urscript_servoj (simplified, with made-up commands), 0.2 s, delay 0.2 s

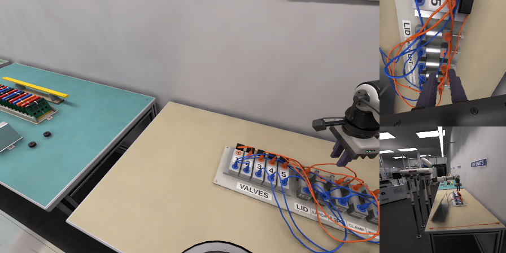R joints 79 106 -86 102 -85 92 -86, 699 -258 174, 6 -19 -98, 94 34 0, 21. Torso joints 656. Base. Camera 246 32 592, 67 29 -69, 39 -92 0
servoj([1.3704, 1.8472, -1.4942, 1.7775, -1.4815, 1.6052, -1.4981])
rq_move(206)
set_torso([0.656])
set_base([0.000, 0.000, 0.0000])

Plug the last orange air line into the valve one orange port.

servoj([1.4319, 1.8128, -1.4739, 1.7523, -1.3583, 1.6119, -1.7969])
